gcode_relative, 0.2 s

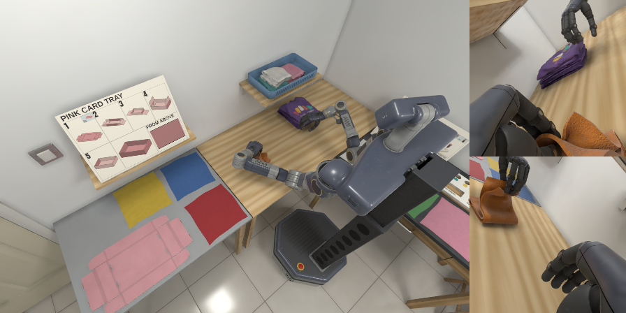R 499 -210 110, 10 34 -93, 53 78 34, 46, tips 15 16 124, 21 77 125, 4 77 125, -13 78 122, -28 80 109. L 526 150 101, 14 -43 -89, -34 82 -45, 0, tips 15 -37 125, 21 -52 126, 4 -52 127, -13 -47 122, -28 -49 110. Base. Camera -64 766 1225, 47 -35 -81, -57 -82 2

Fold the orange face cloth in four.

T1 G91 G1 X0.0 Y0.0 Z0.0 A0.0 B0.0 C0.0 S46.5
T2 G91 G1 X6.4 Y-19.1 Z10.6 A5.4 B2.5 C0.2 S0.0
